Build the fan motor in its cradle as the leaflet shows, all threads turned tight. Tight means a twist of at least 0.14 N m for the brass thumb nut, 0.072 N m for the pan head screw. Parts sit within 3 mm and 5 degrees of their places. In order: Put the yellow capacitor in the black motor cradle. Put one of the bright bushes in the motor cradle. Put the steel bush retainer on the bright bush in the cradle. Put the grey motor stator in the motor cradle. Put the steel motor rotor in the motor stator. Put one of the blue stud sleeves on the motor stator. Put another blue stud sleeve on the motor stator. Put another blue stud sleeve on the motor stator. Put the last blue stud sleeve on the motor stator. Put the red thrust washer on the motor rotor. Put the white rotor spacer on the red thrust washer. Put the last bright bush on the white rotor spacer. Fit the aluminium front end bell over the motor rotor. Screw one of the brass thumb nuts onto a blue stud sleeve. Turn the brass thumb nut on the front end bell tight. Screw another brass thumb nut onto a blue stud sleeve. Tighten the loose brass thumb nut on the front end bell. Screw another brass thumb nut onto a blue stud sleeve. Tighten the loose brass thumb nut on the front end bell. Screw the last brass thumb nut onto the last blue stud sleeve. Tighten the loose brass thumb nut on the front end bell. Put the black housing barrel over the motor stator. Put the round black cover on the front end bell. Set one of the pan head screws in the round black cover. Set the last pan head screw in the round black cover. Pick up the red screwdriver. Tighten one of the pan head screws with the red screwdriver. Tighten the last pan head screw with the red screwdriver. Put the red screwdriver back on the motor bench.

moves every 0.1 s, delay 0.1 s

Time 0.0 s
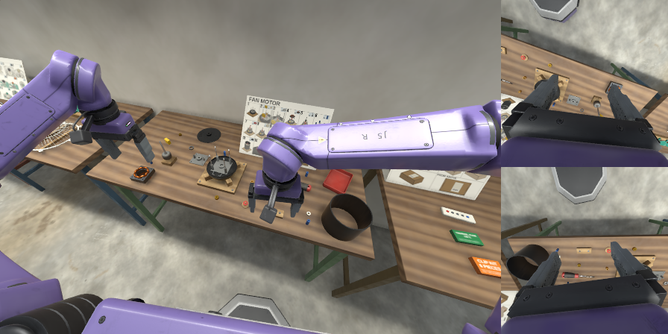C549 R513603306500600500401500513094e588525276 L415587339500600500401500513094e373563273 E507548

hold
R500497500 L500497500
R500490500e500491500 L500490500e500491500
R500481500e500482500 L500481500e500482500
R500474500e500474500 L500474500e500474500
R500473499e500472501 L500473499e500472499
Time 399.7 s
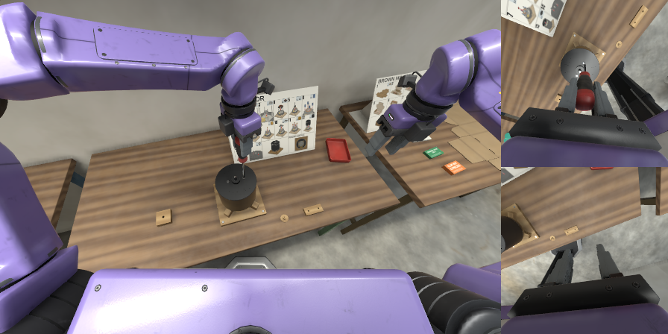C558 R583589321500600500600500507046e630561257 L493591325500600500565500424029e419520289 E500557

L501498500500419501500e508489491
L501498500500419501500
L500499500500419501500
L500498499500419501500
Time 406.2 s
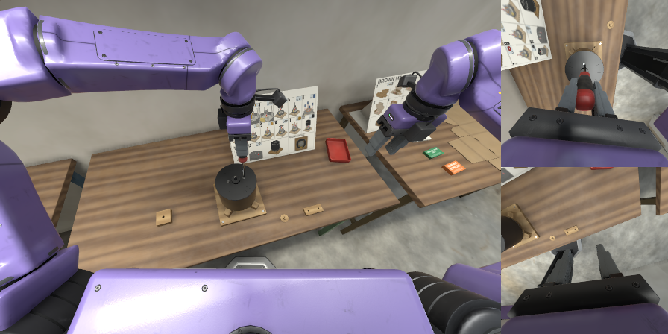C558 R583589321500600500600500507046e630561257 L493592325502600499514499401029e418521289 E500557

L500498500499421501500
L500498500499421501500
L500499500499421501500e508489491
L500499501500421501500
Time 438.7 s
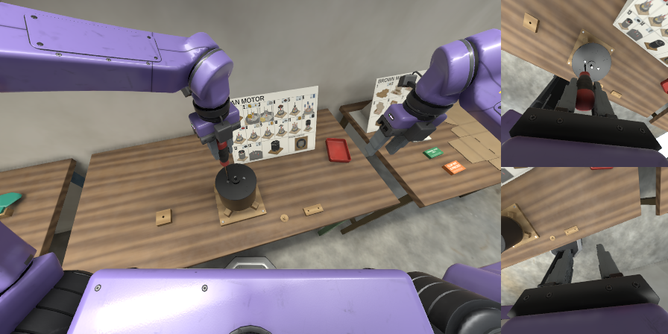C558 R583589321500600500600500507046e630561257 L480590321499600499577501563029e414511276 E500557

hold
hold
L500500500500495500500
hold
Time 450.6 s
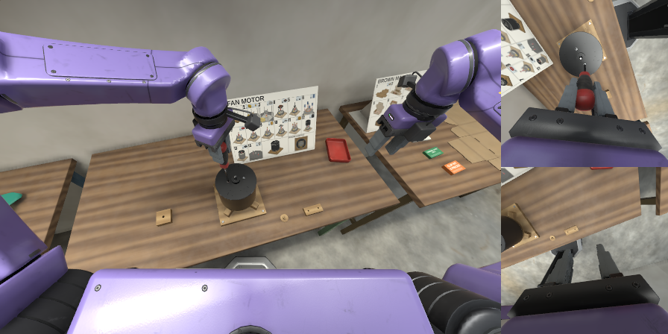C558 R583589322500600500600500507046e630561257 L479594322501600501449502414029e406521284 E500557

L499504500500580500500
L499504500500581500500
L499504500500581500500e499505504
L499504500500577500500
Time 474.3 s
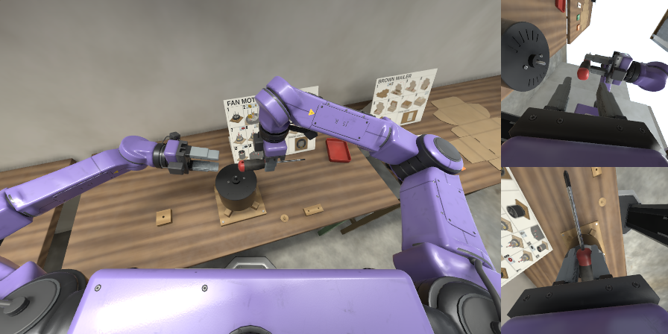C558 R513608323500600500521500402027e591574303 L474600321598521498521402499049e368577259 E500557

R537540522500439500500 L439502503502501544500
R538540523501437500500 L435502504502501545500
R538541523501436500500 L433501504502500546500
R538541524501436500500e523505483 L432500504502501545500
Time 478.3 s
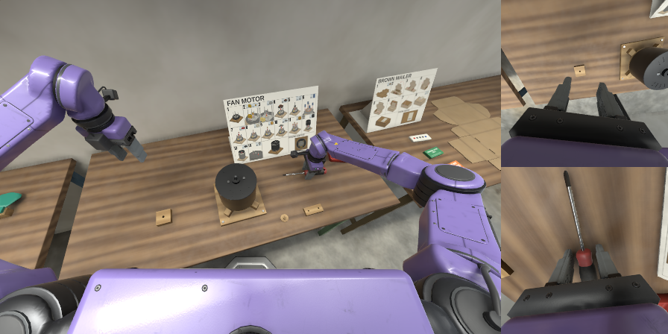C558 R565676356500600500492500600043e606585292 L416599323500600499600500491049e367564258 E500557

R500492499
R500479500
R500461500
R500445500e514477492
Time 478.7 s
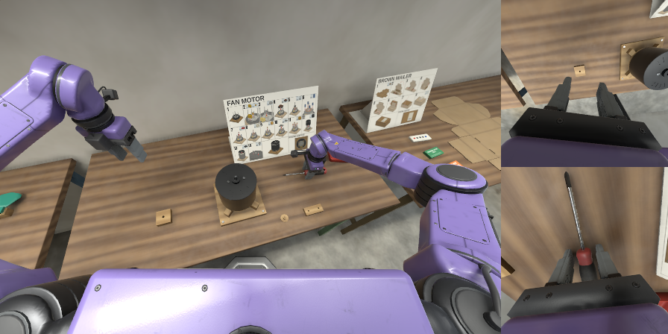C558 R565674355500600500492500600043e606584292 L416599323500600499600500491049e367564258 E500557

R500434500
R500428500
R500426500
R500424500
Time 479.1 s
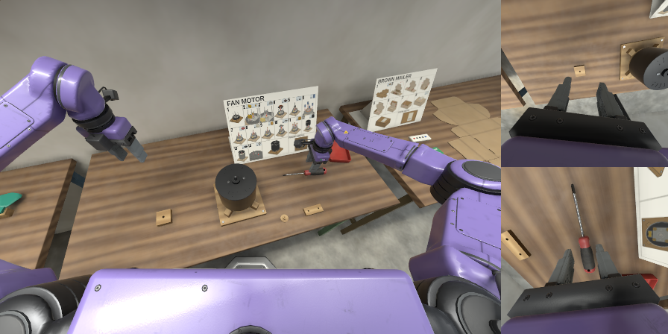C558 R565657356500600501492499600043e611577290 L416599323500600499600500491049e367564258 E500557

R500424500
R500424500
R500430500
R500440500e500478498
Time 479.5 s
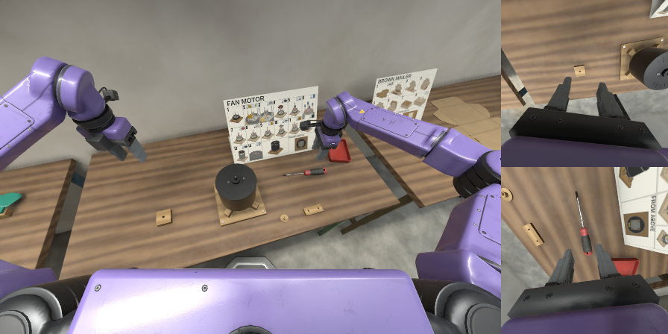C558 R565634355500600501491499600043e613567287 L416599323500600499600500491049e367564258 E500557

R499456500
R500474500
R500488500
hold
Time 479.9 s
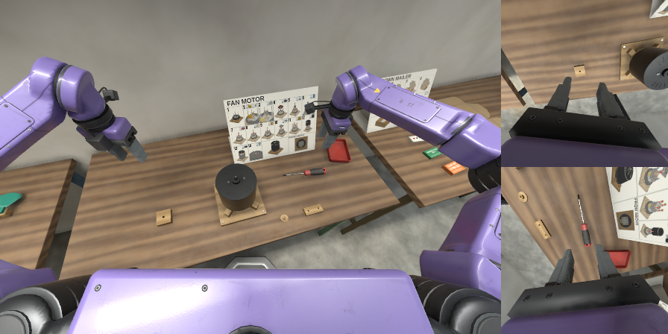C558 R565618356500600500491500600043e613561287 L416599323500600499600500491049e367565258 E500557

hold
hold
hold
hold
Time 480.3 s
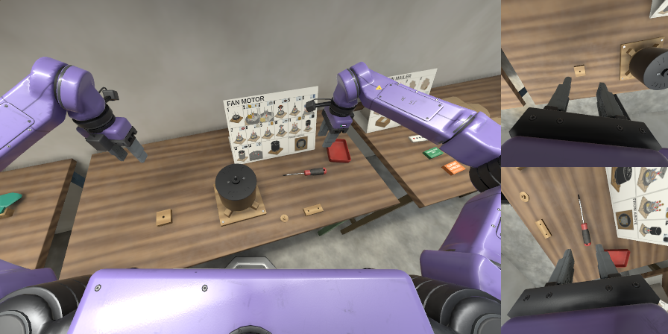C558 R565617355500600500491500600043e613560287 L416599323500600499600500491049e367564258 E500557

hold
hold
hold
hold
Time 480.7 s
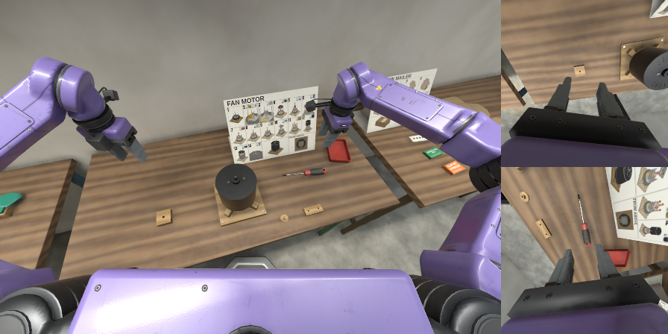C558 R565617355500600500491500600043e613560287 L416599323500600499600500491049e367564258 E500557

hold
hold
hold
hold
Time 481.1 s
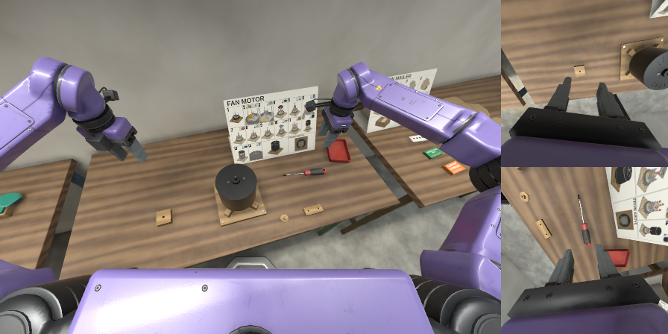C558 R565617355500600500491500600043e613560287 L416599323500600499600500491049e367564258 E500557

done
